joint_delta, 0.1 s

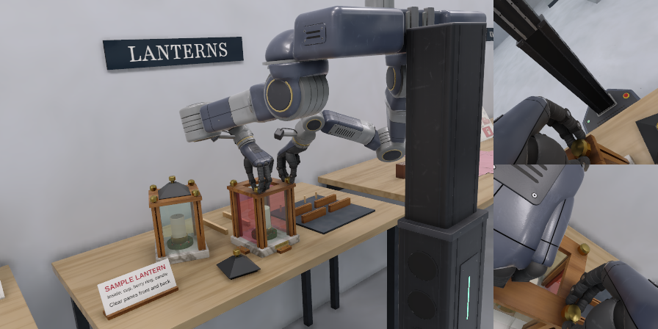R joints 37 43 -86 115 10 -99 67, 438 -87 226, 0 0 -100, 99 -14 0, 16, tips 14 31 124, 23 64 125, 6 62 125, -10 43 56, -22 41 51. L joints 7 77 -90 55 108 -107 -128, 441 42 226, 0 0 -100, 100 2 0, 17, tips 15 -31 125, 23 -64 125, 6 -62 125, -10 -43 56, -22 -42 51. Torso joints 694. Base. Camera -504 792 591, 78 -59 -23, -62 -78 -8

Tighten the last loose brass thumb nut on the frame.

R499502503500503499497485t503513496i499495499m500495498r500499500l500500500 L501501500501500499501485t500490497i500506498m500504498r500500500l500500500
